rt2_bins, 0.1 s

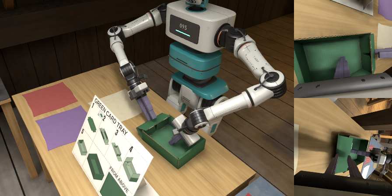R 428 105 76, -3 70 -72, -4 72 70, 36. L 419 251 16, 4 -49 -87, 4 -87 49, 0. Base. Camera 1052 872 920, -49 -64 -59, -79 62 0

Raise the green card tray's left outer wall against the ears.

0 128 129 128 125 128 128 184 128 128 128 128 128 128 255 128 128 128
